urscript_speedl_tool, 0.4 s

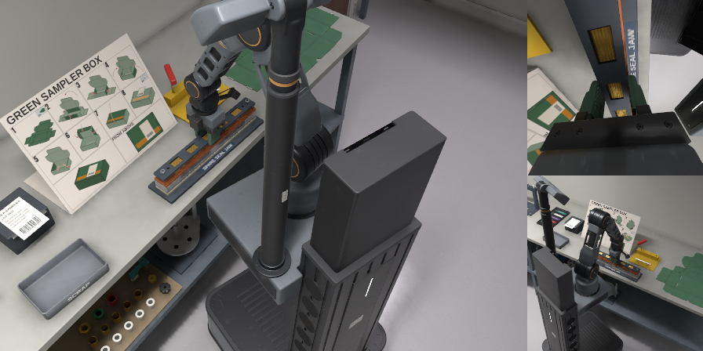R -133 1088 1033, 1 100 0, 78 -1 -62, 38. Base. Camera 1168, 2 77 63, 100 -2 0

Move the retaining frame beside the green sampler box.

speedl(in_tool([0.000, 0.000, -0.064, 0.00, 0.00, 0.00]), a=5)
rq_move(254)
set_base([0.000, 0.000, 0.000])
